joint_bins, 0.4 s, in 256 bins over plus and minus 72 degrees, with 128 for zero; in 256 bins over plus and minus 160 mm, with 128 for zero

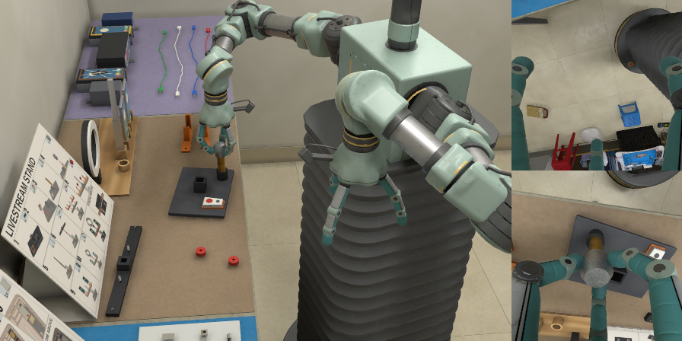R joints 69 69 -80 130 -136 107 155, 351 -320 921, -1 -1 -100, 62 79 -1, 29, tips 0 -24 145, 23 9 145, -15 12 145. L joints 120 72 -82 126 -120 149 -90, 303 349 1189, 0 0 -100, 0 -100 0, 142, tips 0 82 147, 71 -41 147, -71 -41 147. Torso joints 405. Base. Camera 783 1169 1959, -28 -76 -59, -94 35 -1

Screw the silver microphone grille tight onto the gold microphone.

129 131 129 131 129 129 129 26 128 128 128 128 128 128 128 128 128 128 128 128 128 128 128 128 255 128 128 128 128 128 128 128 128 128 128 128 128 128
